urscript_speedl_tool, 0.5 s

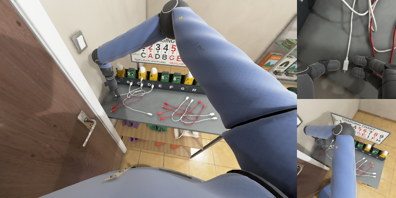R -268 695 590, 0 100 0, 39 -1 -92, 28, tips 0 -26 158, 15 24 160, -15 24 160. Base. Camera 715, 0 79 62, 100 0 0

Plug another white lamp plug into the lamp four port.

speedl(in_tool([0.000, -0.002, 0.032, 0.01, 0.00, 0.00]), a=5)
rq_move(226)
set_thumb([0.000, 0.005, 0.000])
set_index([0.000, -0.010, 0.000])
set_middle([0.000, -0.008, -0.002])
set_base([0.000, 0.000, 0.000])
